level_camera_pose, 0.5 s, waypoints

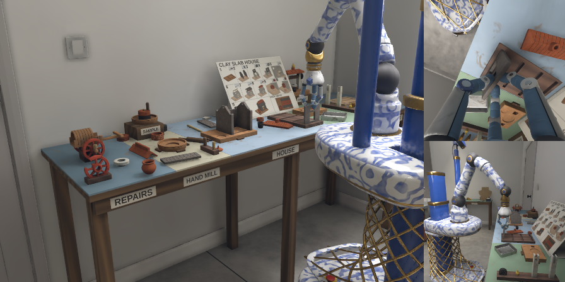R 421 350 1634, 0 100 -1, -59 1 81, 13, tips 0 -9 147, 14 10 147, -14 10 147. Base. Camera 442, -1 29 96, 100 3 0
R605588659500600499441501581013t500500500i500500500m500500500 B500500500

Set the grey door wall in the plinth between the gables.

R606578659500600499441500580000t500516491i496486497m504487497
